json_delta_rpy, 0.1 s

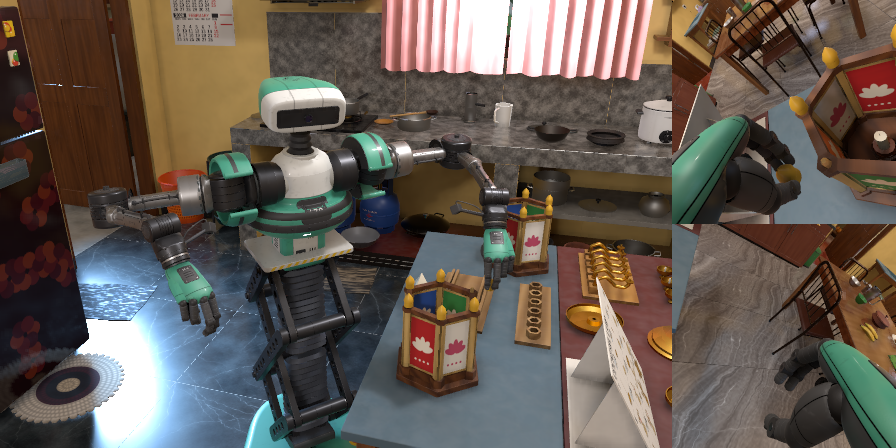R 396 -400 331, 0 0 -100, 96 26 0, 34, tips 15 22 124, 24 71 125, 6 71 125, -10 40 66, -21 39 60. L 437 343 255, 0 1 -100, -86 52 1, 17, tips 16 -33 125, 21 -64 127, 4 -65 127, -10 -40 66, -21 -39 59. Base. Camera 1491 -624 1031, -82 41 -40, 45 89 -2

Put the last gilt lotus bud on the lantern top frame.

{"right": {"grip": 0.36}, "left": {"position": {"x": -6.1, "y": -9.0, "z": 4.1}, "rotation": {"roll": 0.0, "pitch": 0.1, "yaw": -0.8}, "grip": 0.02}}
